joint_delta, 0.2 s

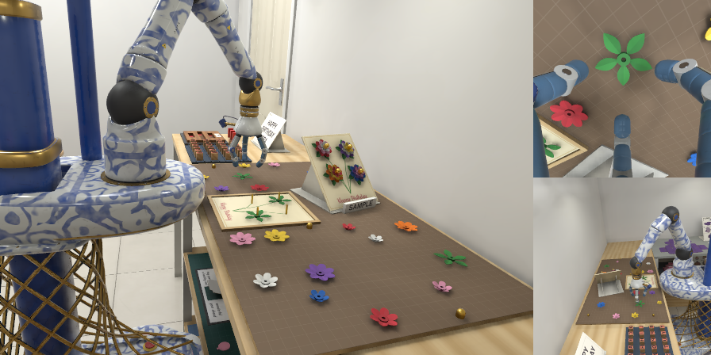R joints -49 27 -18 118 13 37 -2, 390 222 67, 0 -1 -100, 91 41 0, 67, tips 0 -42 147, 36 21 147, -36 21 147. Torso joints 512. Base. Camera 108 -894 402, 29 90 -32, 96 -28 7

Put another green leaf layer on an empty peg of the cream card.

R503513505499506488500500t500500500i500500500m500500500 B500500500
